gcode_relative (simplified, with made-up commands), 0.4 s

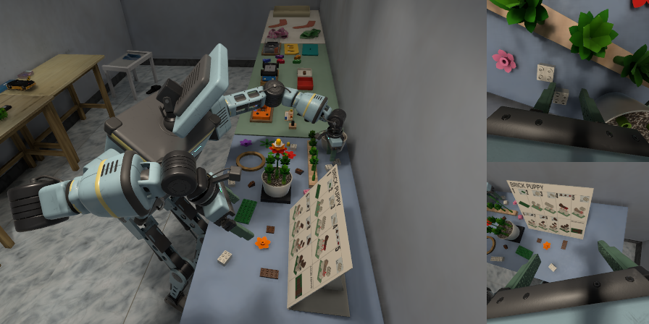R 525 -246 1190, 40 41 -82, 71 -70 0, 110. L 569 557 829, 0 1 -100, -53 85 0, 46. Base. Camera 782 -663 1753, -39 67 -63, 88 48 -3

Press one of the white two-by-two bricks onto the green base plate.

T2 G91 G1 X19.4 Y5.3 Z-3.7 A0.0 B0.0 C0.0 S47.0
